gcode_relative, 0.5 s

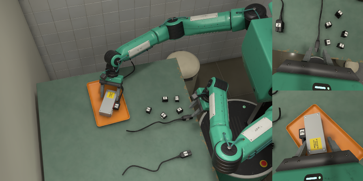R 826 -65 28, 20 53 -83, 92 -39 -3, 71. L 433 99 75, 42 3 -91, 8 -100 0, 38. Camera 800 859 1577, -6 -52 -85, -99 14 -1

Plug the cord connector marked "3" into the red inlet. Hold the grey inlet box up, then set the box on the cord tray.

T1 G91 G1 X-12.5 Y-33.2 Z67.2 A0.0 B0.0 C0.0 S75.6
